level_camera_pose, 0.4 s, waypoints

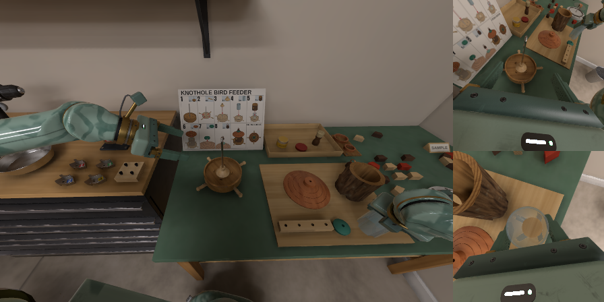R 487 466 192, 45 84 30, 56 0 -83, 65. L -132 293 332, 77 56 29, 34 2 -94, 100. Base. Camera 554, 0 70 72, 100 0 0
R622617298545584530556500417065 L467573333577556529534502406100 B500500500

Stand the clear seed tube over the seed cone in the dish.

R621615298546583532557500418059 L467573333577557529534502406100
